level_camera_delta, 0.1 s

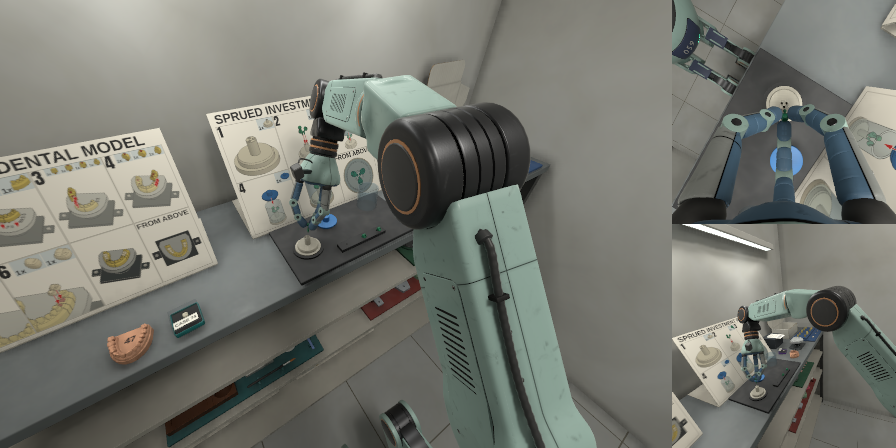R -58 385 447, -20 89 -41, -57 23 79, 8, tips 0 -11 147, 11 7 147, -9 6 146. Base. Camera 462, 0 66 75, 100 0 0

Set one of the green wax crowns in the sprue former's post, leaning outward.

R500503499497501502497t500502499i498498499m501499499
